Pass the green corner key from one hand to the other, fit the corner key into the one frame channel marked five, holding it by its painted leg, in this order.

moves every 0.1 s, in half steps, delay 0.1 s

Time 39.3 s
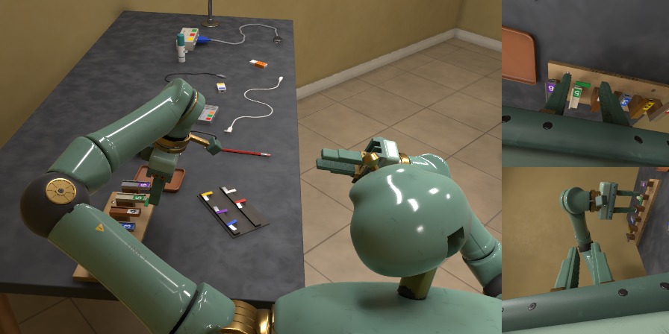C535 R540627436402482495481594527018e639687413 L461656444474597504493502400040e440611380

L529442496e528468504
L519460497e518480505
L511476498
L506488498
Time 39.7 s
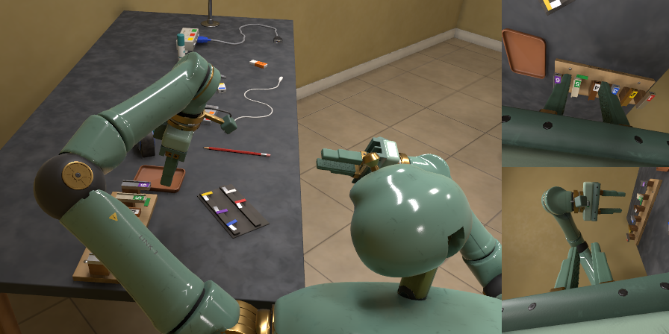C535 R540626436402482495481594527018e639687413 L468644444474597504493502400040e446604380

hold
L501498499
L501498499500498500500
hold
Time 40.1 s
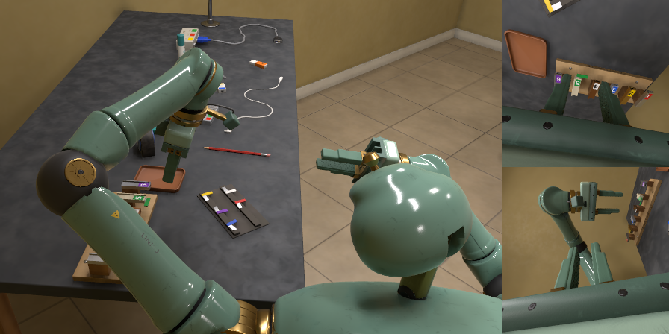C535 R540627436402482495481594527018e639687413 L469643444474597503493502400040e447603380

hold
hold
hold
hold
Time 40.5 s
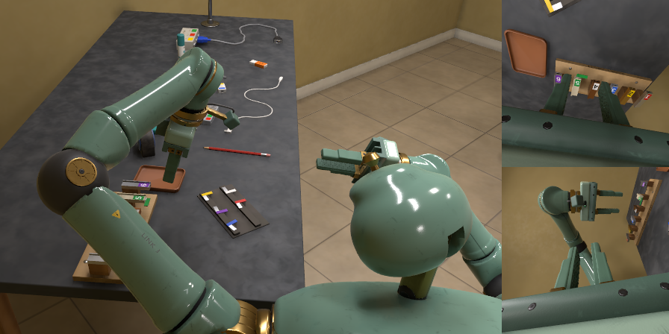C535 R540627436402482495481594527018e639687413 L469643444474597503494502400040e447603380

hold
hold
hold
L499498499
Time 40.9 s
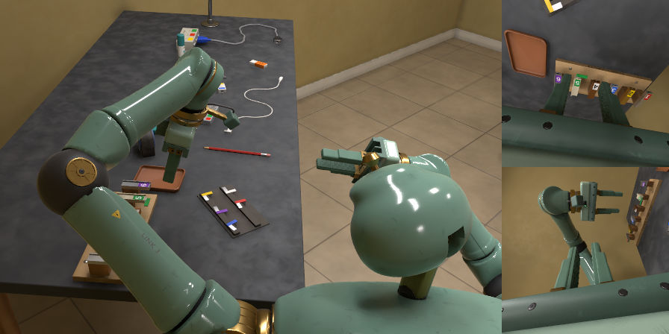C535 R540627436402482495481594527018e639687413 L469643444474597503494502400040e447603380

done
